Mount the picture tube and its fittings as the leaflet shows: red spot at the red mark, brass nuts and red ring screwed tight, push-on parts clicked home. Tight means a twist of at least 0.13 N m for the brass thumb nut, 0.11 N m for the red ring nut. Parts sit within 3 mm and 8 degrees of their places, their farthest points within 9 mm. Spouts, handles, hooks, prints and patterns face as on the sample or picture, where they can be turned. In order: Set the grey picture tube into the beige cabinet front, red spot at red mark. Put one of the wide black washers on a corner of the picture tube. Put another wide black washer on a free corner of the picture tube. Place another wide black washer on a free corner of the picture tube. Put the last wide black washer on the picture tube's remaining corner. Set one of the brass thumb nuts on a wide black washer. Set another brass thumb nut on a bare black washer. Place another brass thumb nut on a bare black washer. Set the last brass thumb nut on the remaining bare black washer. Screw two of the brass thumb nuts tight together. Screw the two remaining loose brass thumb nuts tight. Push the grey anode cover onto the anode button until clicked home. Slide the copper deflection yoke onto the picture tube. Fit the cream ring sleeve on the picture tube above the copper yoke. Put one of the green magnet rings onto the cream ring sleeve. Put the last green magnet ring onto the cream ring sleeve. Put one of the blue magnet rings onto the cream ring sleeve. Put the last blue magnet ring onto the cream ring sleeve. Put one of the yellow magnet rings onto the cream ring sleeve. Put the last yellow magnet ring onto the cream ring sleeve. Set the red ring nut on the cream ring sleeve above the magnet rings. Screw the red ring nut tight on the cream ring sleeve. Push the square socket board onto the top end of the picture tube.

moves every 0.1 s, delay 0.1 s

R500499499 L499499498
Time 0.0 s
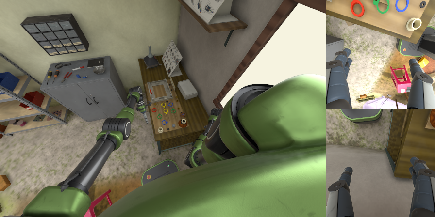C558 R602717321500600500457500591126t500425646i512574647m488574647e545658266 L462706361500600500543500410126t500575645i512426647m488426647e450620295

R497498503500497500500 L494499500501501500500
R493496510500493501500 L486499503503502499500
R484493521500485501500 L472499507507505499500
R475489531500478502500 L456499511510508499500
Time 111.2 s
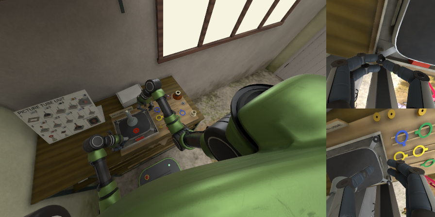C558 R472671354500600500596500527029t500476645i512523647m488522647e531653293 L432692294500600500581500559007t500513630i512486632m488492630e452657208

L501507499
L500510499
L500510499
L500507499
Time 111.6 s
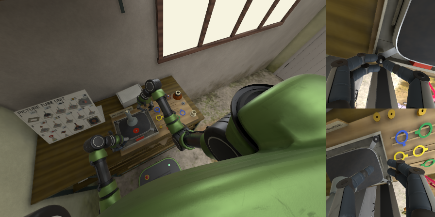C558 R472671354500600500596500527029t500476645i512523647m488522647e531653293 L432695294500600499581500559007t500513630i512486632m488492630e453656207

hold
hold
hold
Li500502499
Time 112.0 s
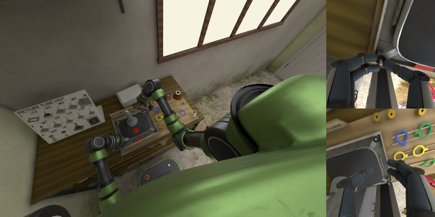C558 R472671354500600500596500527029t500476645i512523647m488522647e531653293 L432696294500600500581500559007t500513630i512486631m488492630e453656207

Lt500499500i500501500
Lt500501500i500499500m500499500
Lt500503500i500498500m500497500
Lt500504500i500496500m500496500
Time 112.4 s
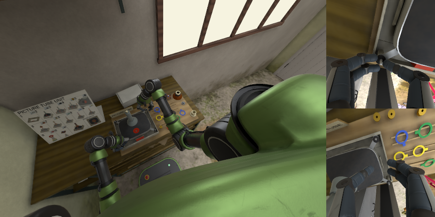C558 R472671354500600500596500527029t500476645i512523647m488522647e531653293 L432696294500600499581500559008t500513630i512485632m488492630e453656207

Lt500506500i500494500m500493500
Lt500504500i500498500m500492501
Li500500499
Li500501499
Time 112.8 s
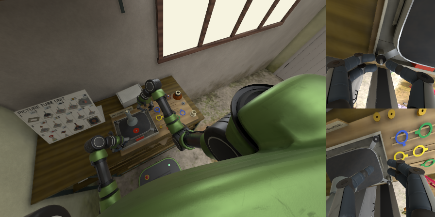C558 R472671354500600500596500527029t500476645i512523647m488522647e531653293 L432696294500600499581500559019t500519630i512481632m488485630e453656207

hold
hold
R501502506500503500500 L501493500
R502506514500506500500 L501485500
R503513526500510500500 L501475500
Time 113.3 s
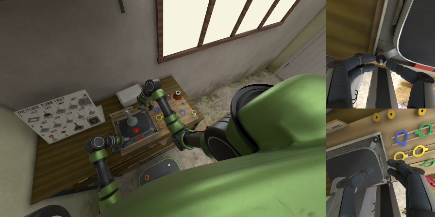C558 R472672356500600500597500525029t500476645i512523647m488522647e530652294 L432694294500600499581500559020t500519630i512482631m488482631e453656207

R504518537501514500500 L500469499
R504523547501517500500 L500470499
R505526553501519500500 L500476499
R505527556501520500500 L501485499
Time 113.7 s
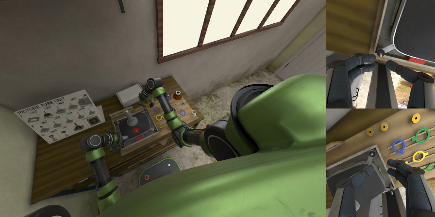C558 R473678367500600499599500511029t500476645i512523647m488522647e530651297 L432686294500600500581500559020t500519630i512482631m488482631e452657209

R505528555501520500500 L501492499
R505531548501517500500
R504533537501513500500
R503530522501508500500
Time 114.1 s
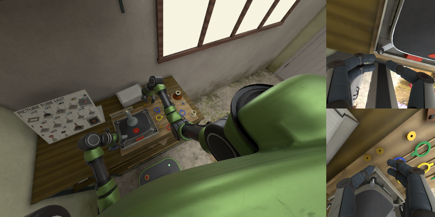C558 R475689385500600499599500488029t500476645i512523647m488522647e528647306 L432684294500600500581500559020t500519630i512482631m488482631e451657210

R502524511
R501515503501502500500
hold
R500503499
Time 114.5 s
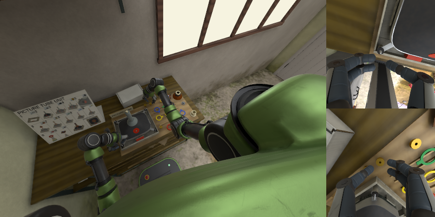C558 R475695388500600500599500484029t500476645i512523647m488522647e528647307 L432683294500600500581500559020t500519630i512482631m488482631e451657210

hold
hold
hold
hold
R499504499
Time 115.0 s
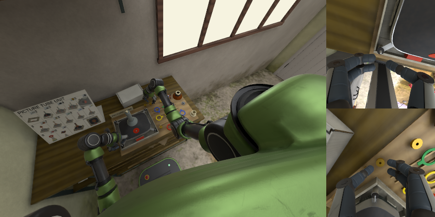C558 R475696388500600500599500484029t500476645i512523647m488522647e528647307 L432684294500600499581500559020t500519630i512482631m488482631e451657210

R498510499
R498516499
R499519499500500501500
R500517499
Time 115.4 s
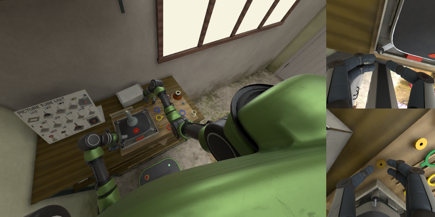C558 R474699388500600500599500484029t500476645i512523647m488522647e528647307 L432684294500600500581500559020t500519630i512482631m488482631e451657210

R500514499
R500508499
hold
hold
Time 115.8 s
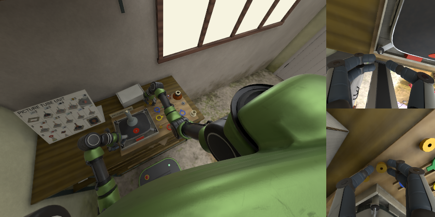C558 R474703388500600500599500484029t500476645i512523647m488522647e528647307 L432684294500600500581500559020t500519630i512482631m488482631e451657210

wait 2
Rt500504500i500495500m500495500
hold
Rt500504500i500495500m500495500
Rt500504500i500495500m500495500
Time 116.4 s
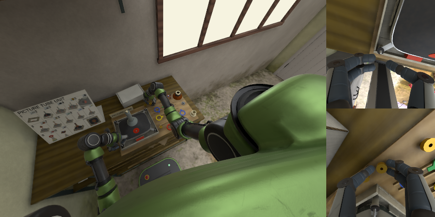C558 R474704388500600500599500484022t500479645i512519647m488518647e528647307 L432684294500600499581500559020t500519630i512482631m488482631e451657210

Rt500504500i500495500m500495500
Rt500504500i500495500m500495500
Rt500499500i500500499m500495500
Rt500502499i500497499m500498499
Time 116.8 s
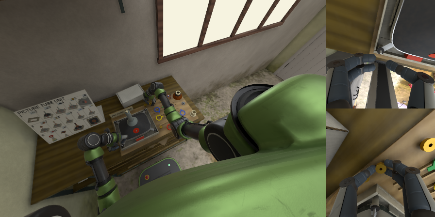C558 R474703388500600500599500484016t500482646i512516647m488514647e528647307 L432684294500600500581500559020t500519630i512482631m488482631e451657210

Rt500507498i500494498m500496498
Rt500511496i500492497m500495497
Rt500508497i500494498
hold
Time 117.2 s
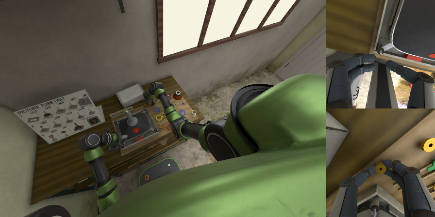C558 R474704388500600500599500484014t500483645i512515646m488513646e528647307 L432684294500600499581500559020t500519630i512482631m488482631e451657210

Rm500494498
Rt500507498i500493498
hold
hold
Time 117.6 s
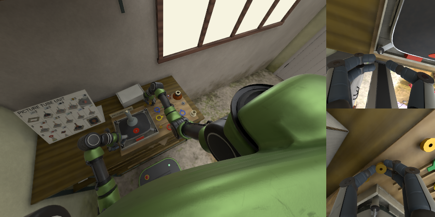C558 R474704388500600500599500484014t500483645i512515647m488513646e528647307 L432684294500600500581500559020t500519630i512482631m488482631e451657210

Lt500502502i500498502m500497502
Rt500508497 Lt500514511i500487511m500486511
Lt500535517i500466517m500466517
Lt500547514i500457514m500457514
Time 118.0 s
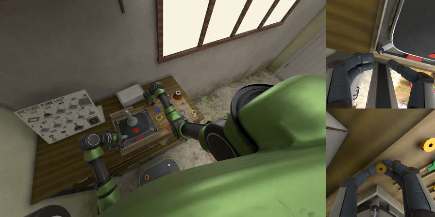C558 R474704388500600500599500484014t500483645i512515647m488513646e528647307 L432684294500600499581500559037t500527637i512474638m488474638e451657210

Lt500540505i500463505m500463505
hold
Lt500510498i500487498m500487498
Lt500503499
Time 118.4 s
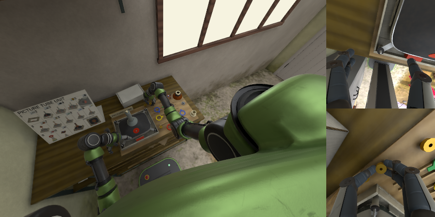C558 R474704388500600500599500484014t500483645i512515647m488513646e528647307 L432684294500600499581500559124t500573646i512432648m488432648e451657210

hold
R501495499 Lt500492500i500509500m500509500
R501488499 Lt500488500i500512500m500512500
R500478497i500492497m500493497 Lt500490499i500510499m500511499
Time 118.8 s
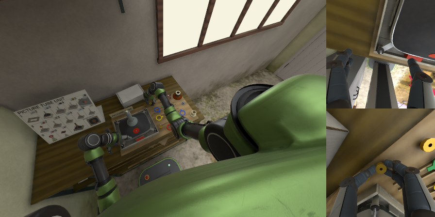C558 R474703388500600500599500484014t500483645i512515647m488513646e528647307 L432684294500600499581500559121t500570646i512432648m488432647e451657210

R498467493500499500500t500508497 Lt500491499i500510499m500510499
R493458484500498500500 Lt500490500i500511500m500511500
R489454473500497500500t500509497m500493498 Lt500489500i500512500m500512500
R485453463500496499500 Lt500489500i500512500m500512500
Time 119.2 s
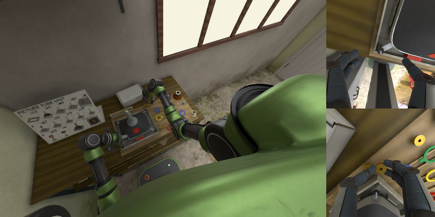C558 R473693385499600500599501486014t500483645i512515647m488513646e528647306 L432684294500600499581500559094t500557646i512446647m488446647e451657210

R483454458500496499500i500491497 Lt500489500i500511500m500512500
R482460457500495500500m500492497 Lt500489500i500512500m500512500
R484472461499495500500 Lt500489500i500512500m500512500
R488487470 Lt500489500i500512500m500512500
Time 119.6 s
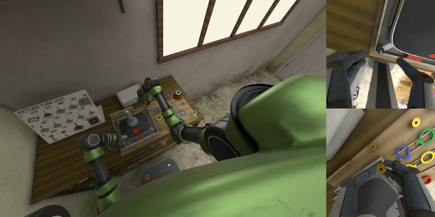C558 R467678372500600501600500491014t500483645i512515647m488513646e527650300 L432684294500600499581500559063t500542646i512462647m488462647e451657210

R493501481499498500500 Lt500488500i500512500m500512500
R497507490 Lt500488500i500512500m500512500
R499507496 Lt500489500i500505500m500505500
Lt500494500i500505500m500505500
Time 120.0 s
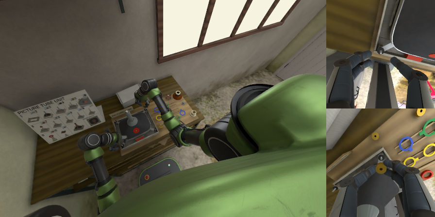C558 R465679367500600500600500493014t500483645i512515647m488513646e527651297 L432684294500600499581500559038t500529646i512474647m488474647e451657210

Lt500498499m500502499
Lt500495498i500506499m500505499
Lt500498500i500501500m500501500
hold
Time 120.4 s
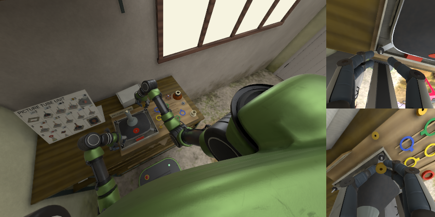C558 R465679367500600500600500493014t500483645i512515647m488513646e527651297 L432684294500600500581500559028t500523645i512478646m488478646e451657210

Li500499500
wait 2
R502505500
R502510501
R503516501
R503517501
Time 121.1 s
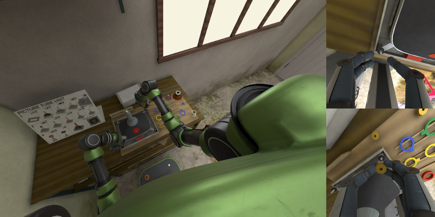C558 R465681367500600500600500493014t500483645i512515647m488513646e528651296 L432684294500600500581500559029t500523646i512478646m488478646e451657210

R502515501
R501512501
R501508500
hold
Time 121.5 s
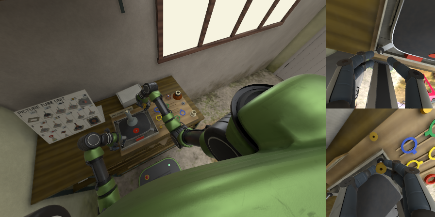C558 R466686368500600500600500493014t500483645i512515647m488513646e528651296 L432684294500600500581500559029t500523646i512478646m488478646e451657210

hold
hold
R500500498
hold
R500500499
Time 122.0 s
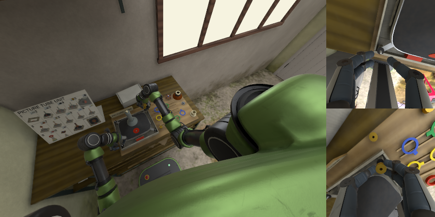C558 R466687368500600500600500493014t500483645i512515647m488513646e529651295 L432684294500600500581500559029t500523646i512478646m488478646e451657210

R500500500
hold
R501500500
R501500500
hold
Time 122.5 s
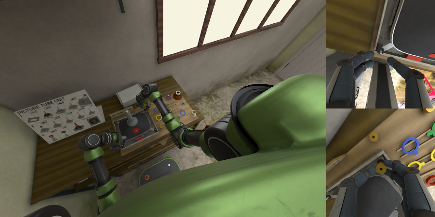C558 R466688368500600500600500493014t500483645i512515647m488513646e529651296 L432684294500600500581500559029t500523646i512478646m488478646e451657210

R501501499
hold
hold
hold
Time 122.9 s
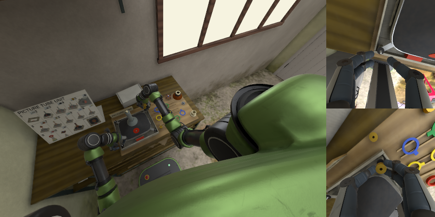C558 R466688368500600500600500493014t500483645i512515647m488513646e529652296 L432684294500600500581500559029t500523646i512478646m488478646e451657210

hold
R500501499
R500504499
R501505499
R501505499
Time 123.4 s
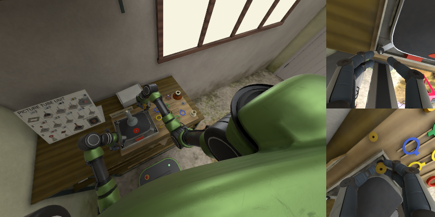C558 R466689368500600500600500493014t500483645i512515647m488513646e529652295 L432684294500600500581500559029t500523646i512478646m488478646e451657210

R501503499
hold
hold
hold
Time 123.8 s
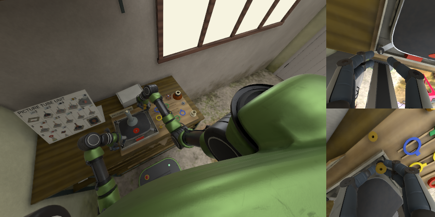C558 R466690367500600500600500493014t500483645i512514646m488513646e529652295 L432684294500600500581500559029t500523646i512478646m488478646e451657210

R501499500
hold
Rt500505499i500496499m500496499
Rt500501500i500500501m500499500
Rt500499500i500502500m500502500
Rt500497500i500503500m500503500
Rt500496499i500504499m500504499
Rt500494500i500507500m500509500
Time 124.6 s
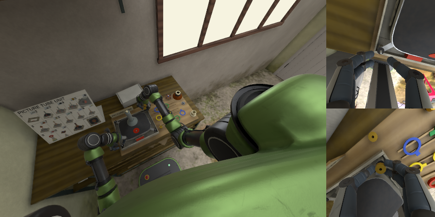C558 R466690368500600500600500493020t500479645i512517647m488515646e529652295 L432684294500600500581500559029t500523646i512478646m488478646e451657210

Rt500496500
Rt500499500
Rm500502500
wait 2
R500492499
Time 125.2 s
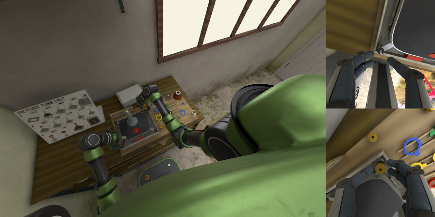C558 R466690368500600500600500493030t500476645i512523647m488523646e529652295 L432684294500600500581500559029t500523646i512478646m488478646e451657210

R501484500
R506474504500502500500
R514472511500504500500
R528481522500508500500
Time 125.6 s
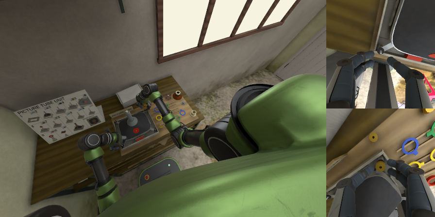C558 R467685368500600500600500492030t500476645i512523647m488523646e529651296 L432684294500600500581500559029t500523646i512478646m488478646e451657210

R539494532500512500500
R548506539500515500500
R551511541500516500500
R552513542500516500500
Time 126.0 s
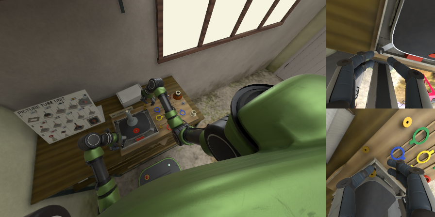C558 R476683377500600500598500481030t500476645i512523647m488523646e531651299 L432684294500600500581500559029t500523646i512478646m488478646e451657210

R550513541501515499500
R545519537501513499500
R537524530501510499500
R524525519500507500500
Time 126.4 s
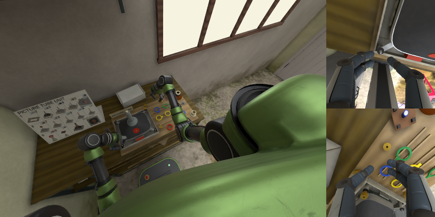C558 R492687390500600500594500465030t500476645i512523647m488523646e535650303 L432684294500600500581500559029t500523646i512478646m488478646e451657210

R513521509
R505514503
hold
hold
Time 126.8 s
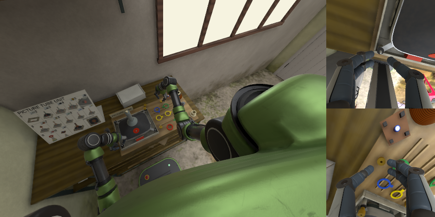C558 R498695395500600499591500460030t500476645i512523647m488523646e537649305 L432684294500600499581500559029t500523646i512478646m488478646e451657210

R500501499
R500500499
hold
hold
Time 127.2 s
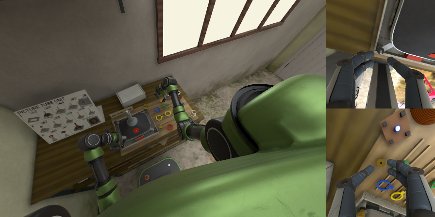C558 R499696395500600500591500459030t500476645i512523647m488523646e537649305 L432684294500600499581500559029t500523646i512478646m488478646e451657210

R500504499i500499500
R500510498501500500500
R500516498
R500519498
R500517499
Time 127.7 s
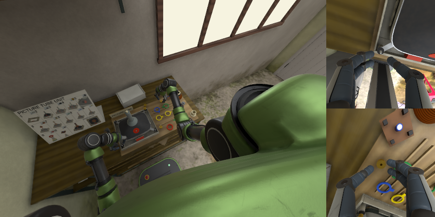C558 R498700395500600500591500459029t500476645i512522647m488523646e537650304 L432684294500600499581500559029t500523646i512478646m488478646e451657210

R500513499i500501500
R500508499
hold
hold
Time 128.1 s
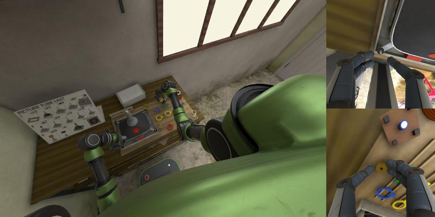C558 R498703395500600500591500459030t500476645i512523647m488523646e537650304 L432684294500600499581500559029t500523646i512478646m488478646e451657210

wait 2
Rt500504500i500494500m500495500
hold
Rt500504500i500494500m500495500
Rt500504500i500494499m500495500
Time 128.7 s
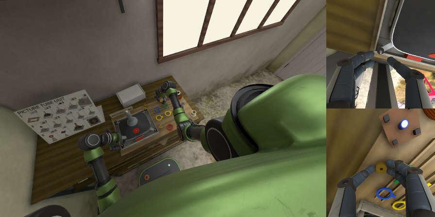C558 R498704395500600500591500459022t500479645i512518647m488519647e537650304 L432684294500600499581500559029t500523646i512478646m488478646e451657210

Rt500504500i500494499m500495500
Rt500501500i500499500m500495500
Rt500499500m500495500
Rt500502499i500498499m500499499
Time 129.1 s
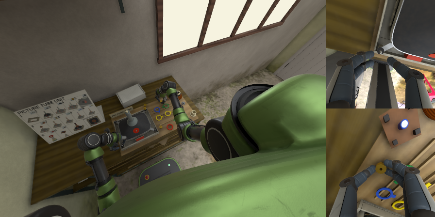C558 R498704395500600500591500459017t500481646i512516647m488515647e537650304 L432684294500600499581500559029t500523646i512478646m488478646e451657210

Rt500507498i500494498m500497498
Ri500495498
Rt500508497i500495498m500496498
Ri500494498m500495498
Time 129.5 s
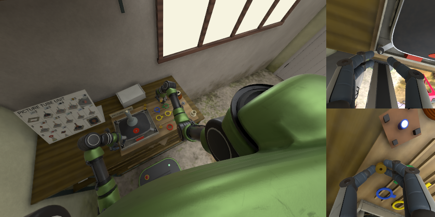C558 R498704395500600500591500459015t500482645i512515646m488514646e537650304 L432684294500600499581500559029t500523646i512478646m488478646e451657210

Rt500507498
hold
hold
R500490499
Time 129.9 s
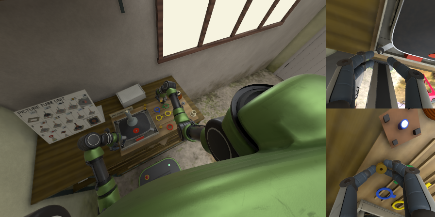C558 R498704395500600500591500459015t500483645i512515646m488514646e537650304 L432684294500600499581500559029t500523646i512478646m488478646e451657210

R500480497
R498469486500498500500
R496464471500496500500
R493466453500493500500
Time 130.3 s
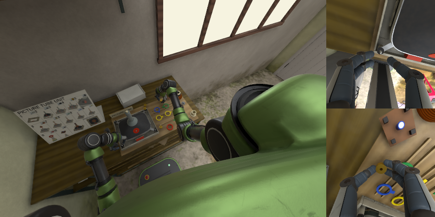C558 R498698393500600500592500460015t500483645i512515646m488514646e537651301 L432684294500600499581500559029t500523646i512478646m488478646e451657210

R492470440500491499500i500493498
R490475432500490499500t500508497i500492497m500493498
R490477429499489500500t500509497i500491497
R489478428499487500500
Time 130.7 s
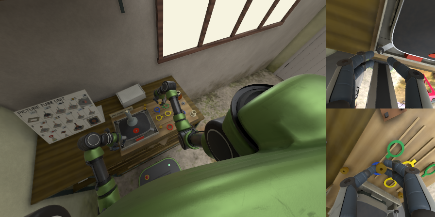C558 R495688375500600501595500469014t500483645i512515646m488514646e539655288 L432684294500600499581500559029t500523646i512478646m488478646e451657210

R490479428499486500500
R490479428499485500500m500493497
R490479428499485500500
R490478428499484500500
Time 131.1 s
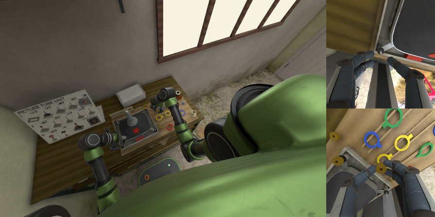C558 R492682355500600501598500482014t500483645i512514646m488514646e542657277 L432684294500600499581500559029t500523646i512478646m488478646e451657210

R490480429499483500500
R490486433499482500500
R491495440499484500500
R494505457499488500500
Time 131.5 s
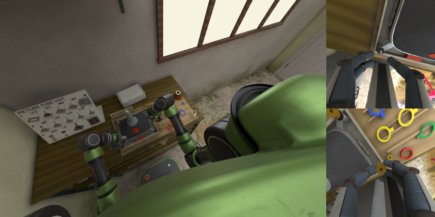C558 R488676333500600501600500500014t500483645i512514646m488514646e547658266 L432684294500600499581500559029t500523646i512478646m488478646e451657210

R497512475
R499512490
R500509496
hold
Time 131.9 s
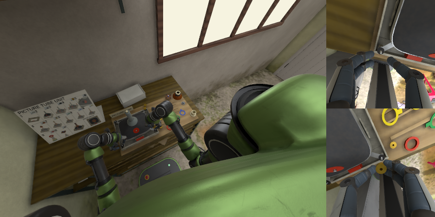C558 R487678322500600500599500510014t500483645i512514646m488514646e552657261 L432684295500600500581500559029t500523646i512478646m488478646e451657211

hold
hold
hold
hold
R501505500
